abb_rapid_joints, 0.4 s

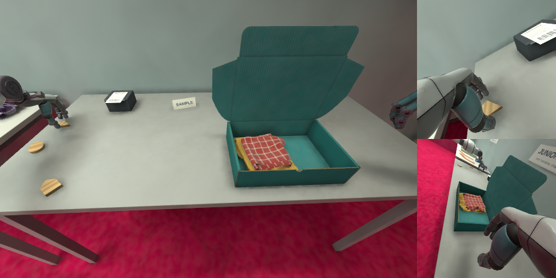R joints 104 96 -61 93 123 -78 -57, 565 -636 206, 0 0 -100, 58 81 0, 50, tips 21 23 153, 30 93 155, 6 93 154. L joints 107 54 -69 51 73 -51 7, 951 647 35, 3 1 -100, -99 -17 -3, 57, tips 21 -19 153, 30 -97 155, 6 -97 155. Torso joints 334. Base. Head -5 42. Camera 247 -7 491, 74 -7 -67, -9 -100 0
T_ROB_R: MoveAbsJ [103.6,95.7,-61.3,93.0,123.2,-78.0,-57.2], vmax, fine, tool0;
T_ROB_R: g_MoveTo 50.0;
T_ROB_R: Set_thumb [21.2,22.7,153.4];
T_ROB_R: Set_index [29.8,93.2,154.6];
T_ROB_R: Set_middle [5.8,93.0,154.3];
T_ROB_L: MoveAbsJ [106.8,53.9,-68.7,51.3,73.4,-51.1,6.5], vmax, fine, tool0;
T_ROB_L: g_MoveTo 57.1;
T_ROB_L: Set_thumb [21.1,-19.4,153.1];
T_ROB_L: Set_index [30.0,-97.0,154.6];
T_ROB_L: Set_middle [6.0,-96.7,154.7];
Set_torso [334.5];
Set_base [0.0,0.0,0.0];
Set_head [-5.1,42.1];

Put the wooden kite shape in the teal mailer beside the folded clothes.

T_ROB_R: g_MoveTo 49.9;
T_ROB_R: Set_thumb [21.1,22.8,153.4];
T_ROB_R: Set_index [29.8,93.1,154.6];
T_ROB_L: MoveAbsJ [106.2,53.7,-68.5,51.0,73.4,-50.6,6.4], vmax, fine, tool0;
T_ROB_L: g_MoveTo 56.5;
T_ROB_L: Set_thumb [21.0,-19.1,153.1];
T_ROB_L: Set_index [30.0,-97.3,154.6];
T_ROB_L: Set_middle [5.9,-97.1,154.7];
Set_head [-5.2,41.9];
